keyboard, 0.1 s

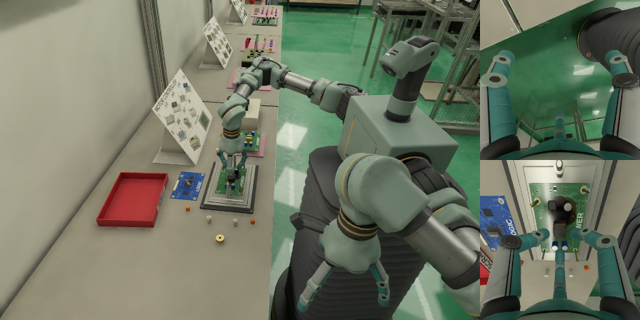R -22 732 905, 0 100 0, 80 0 -60, 39, tips 0 -28 147, 23 13 146, -24 14 146. L 183 512 311, 0 100 0, -7 0 100, 142, tips 0 82 147, 71 -41 147, -71 -41 147. Base. Camera 823, 1 61 79, 100 -1 0

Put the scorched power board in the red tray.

R> f6
